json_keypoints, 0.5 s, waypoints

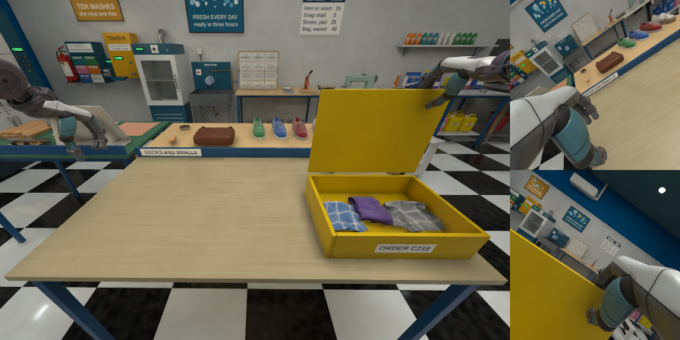R 889 -551 389, 54 -1 -84, 84 1 54, 26, tips 22 36 152, 33 83 154, 9 81 154. L 801 521 254, 0 -1 -100, -100 1 0, 60, tips 21 -18 153, 34 -98 154, 9 -98 154. Base. Head 0 32. Camera 247 0 516, 85 0 -52, 0 -100 0
{"right": {"points": [824.3, -549.7, 490.7, 869.0, -551.2, 377.0, 908.0, -550.7, 401.6], "thumb": [21.9, 35.6, 152.2], "index": [33.4, 82.8, 154.3], "middle": [8.8, 81.5, 153.6]}, "left": {"points": [801.4, 521.5, 373.6, 761.0, 521.1, 253.7, 840.8, 520.6, 253.4], "thumb": [21.0, -18.0, 153.0], "index": [33.9, -98.4, 154.2], "middle": [9.1, -98.0, 154.5]}, "base": [0.0, 0.0, 0.000], "head": [-0.001, 0.550]}

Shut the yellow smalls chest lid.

{"right": {"points": [722.9, -552.2, 465.9, 769.1, -552.9, 352.1, 811.9, -552.1, 381.3], "thumb": [21.4, 33.2, 153.2], "index": [33.8, 85.0, 154.8], "middle": [8.8, 85.1, 154.8]}, "left": {"points": [801.3, 521.3, 373.5, 760.7, 521.0, 253.7, 840.8, 520.5, 253.3], "thumb": [21.1, -17.7, 153.0], "index": [33.9, -98.6, 154.3], "middle": [9.1, -98.0, 154.4]}, "base": [0.2, 0.0, 0.000], "head": [-0.003, 0.550]}
